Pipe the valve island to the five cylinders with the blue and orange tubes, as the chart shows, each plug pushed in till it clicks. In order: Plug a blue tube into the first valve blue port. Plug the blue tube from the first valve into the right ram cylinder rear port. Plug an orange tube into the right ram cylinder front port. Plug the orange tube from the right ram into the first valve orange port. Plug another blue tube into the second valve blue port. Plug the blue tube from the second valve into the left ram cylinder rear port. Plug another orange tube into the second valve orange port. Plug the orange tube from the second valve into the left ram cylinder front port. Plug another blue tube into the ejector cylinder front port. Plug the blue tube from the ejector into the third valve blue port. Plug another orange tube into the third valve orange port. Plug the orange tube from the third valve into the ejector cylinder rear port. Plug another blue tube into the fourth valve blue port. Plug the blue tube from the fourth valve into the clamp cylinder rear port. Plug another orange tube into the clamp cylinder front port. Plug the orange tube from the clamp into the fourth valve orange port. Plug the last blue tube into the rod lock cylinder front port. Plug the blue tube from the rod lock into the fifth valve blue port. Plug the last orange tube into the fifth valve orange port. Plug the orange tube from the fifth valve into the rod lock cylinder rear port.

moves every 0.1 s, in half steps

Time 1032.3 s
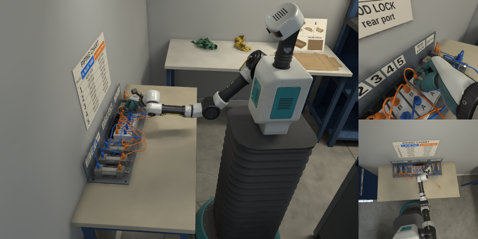C538 R429734563437574476463499593000t515540623i516561627m507546562r490543556l478542551e548709541

R505530491
hold
hold
hold
R503532492
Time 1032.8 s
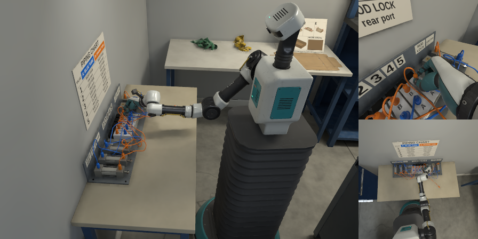C538 R430734563437574476463498593000t516541623i516562627m507546562r490543556l478542551e548709541

R503536492
R503532492498500496500
hold
hold
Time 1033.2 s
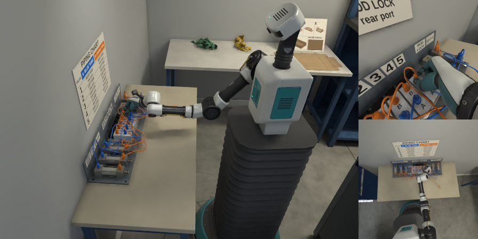C538 R430735563437574476463499593000t517541623i516562627m507546562r490543556l478542551e548709541

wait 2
R502512498500500498500
R502496504500502500500t504537478i509455474
R500494504t502527486i507462481m500500502r500499502l500499501
Rt500506497i503484494m499498507r500499503l501498505
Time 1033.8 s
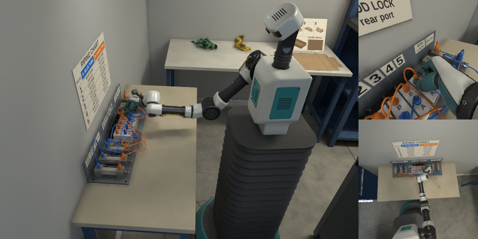C538 R429735563437574476463499593000t516539624i515561626m507546563r490543557l478541551e548709541

Rt499491501i500501499m499496509r500498508l501497506
Rt499490501i499505499m499498509r500499505l501499506
Rt499490500m500500507l500500504
Rt499495500r500500502
